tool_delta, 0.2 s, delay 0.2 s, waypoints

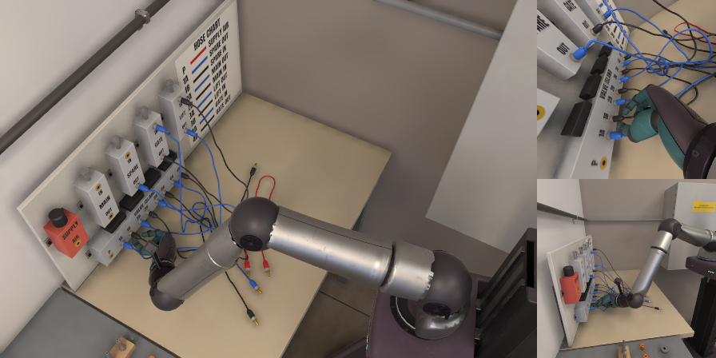R -330 1219 710, -79 39 47, 57 21 80, 8, tips 14 31 124, 16 63 125, 6 44 71, -10 40 63, -22 40 56. Base. Camera 1280, 0 80 59, 100 0 0

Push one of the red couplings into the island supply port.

R514490428502492472505t501497501i499504500m500500502r500500503l500500502 B500500500
